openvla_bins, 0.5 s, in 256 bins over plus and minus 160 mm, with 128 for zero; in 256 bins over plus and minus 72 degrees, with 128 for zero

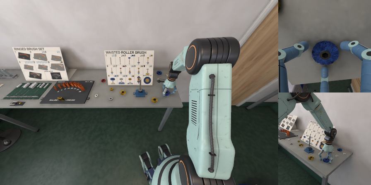R 241 -3 806, 0 65 76, 65 -58 50, 73, tips 0 -44 146, 39 22 146, -38 22 147. Base. Camera 634, 0 -64 -77

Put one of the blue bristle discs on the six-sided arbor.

128 128 128 128 128 128 88 128 136 128 121 124 128 135 124 128 128 128 128
